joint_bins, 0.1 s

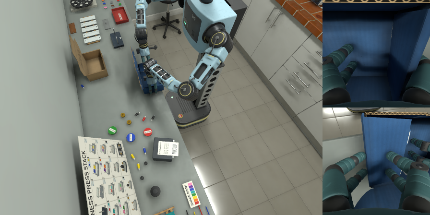R joints 69 46 -94 117 70 -68 -10, 382 -88 939, 3 21 -98, 11 97 21, 34, tips 18 -26 131, 19 25 131, -19 26 131, -19 -26 131. L joints 52 30 -82 101 55 -86 -27, 398 83 878, 1 3 -100, 12 99 3, 79, tips 19 48 131, 19 -48 131, -19 -46 131, -19 45 131. Torso joints 807. Base. Camera 547 744 1883, -14 -43 -89, -94 34 -2

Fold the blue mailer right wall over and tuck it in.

128 124 125 125 124 124 131 80 128 128 128 128 128 128 128 128 128 128 128 128 128 128 128 128 128 128 128 177 128 128 128 128 128 128 128 127 128 128 128 128 128 128 128 128
